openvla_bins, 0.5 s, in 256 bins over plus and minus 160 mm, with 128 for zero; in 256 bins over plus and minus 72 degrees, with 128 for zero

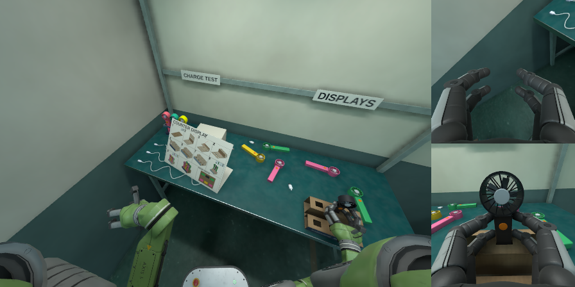R 558 290 651, 37 -59 71, 93 26 -26, 29, tips 18 -22 146, 18 22 147, -18 23 146, -18 -22 146. L -344 256 538, -77 22 59, 60 -4 80, 45, tips 18 30 147, 18 -31 147, -18 -31 147, -18 31 147. Base. Camera 771, 0 -71 -70

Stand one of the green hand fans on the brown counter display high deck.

127 129 127 128 128 128 73 128 125 128 128 131 128 128 131 128 128 125 128 128 128 128 128 128 128 90 128 128 128 128 128 128 128 128 128 128 128 128 128 128 128
